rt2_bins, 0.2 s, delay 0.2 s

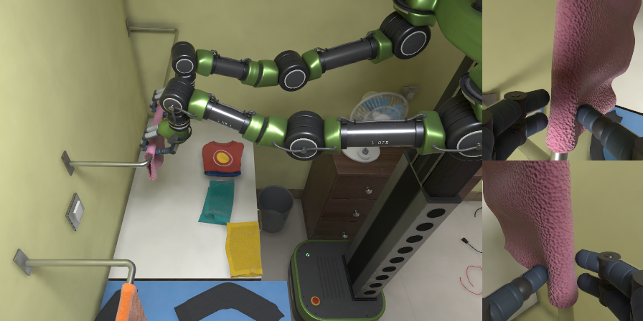R 872 -117 1336, 67 -10 -74, 74 0 67, 24, tips 0 -21 146, 12 20 147, -12 20 147. L 872 66 1336, 67 -10 -74, -74 0 -67, 24, tips 0 21 146, 12 -20 147, -12 -20 147. Base. Camera 649 792 2075, -5 -68 -73, -100 2 5

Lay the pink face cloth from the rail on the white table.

0 128 128 128 128 128 128 243 128 128 128 128 125 128 128 127 128 128 128 128 128 128 128 242 128 131 128 128 130 128 128 130 128 128 128 128
